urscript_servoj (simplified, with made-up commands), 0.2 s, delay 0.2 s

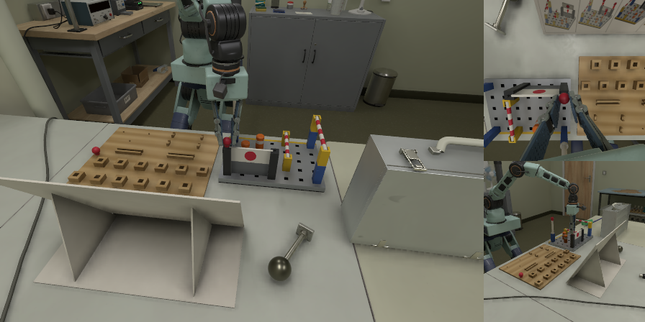R joints -11 46 32 76 -25 65 22, 545 295 153, 1 0 -100, 40 -91 0, 22. Torso joints 279. Base. Camera 1093 473 533, -76 -18 -63, -26 97 3
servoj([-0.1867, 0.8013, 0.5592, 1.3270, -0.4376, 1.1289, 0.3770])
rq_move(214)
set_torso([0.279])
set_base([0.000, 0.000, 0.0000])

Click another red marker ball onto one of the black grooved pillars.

servoj([-0.1914, 0.8150, 0.5532, 1.3285, -0.4419, 1.1154, 0.3800])
rq_move(232)
